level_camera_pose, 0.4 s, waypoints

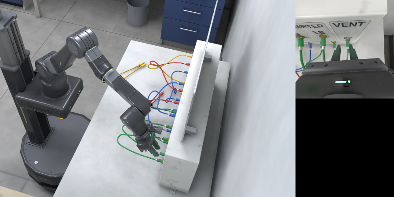R 112 1199 723, 50 86 -11, -22 0 -98, 26. Base. Camera 2190, 5 76 65, 100 -6 0
R528800431550586489478500402026 B500500500

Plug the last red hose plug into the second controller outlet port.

R527784452549587497494500400026
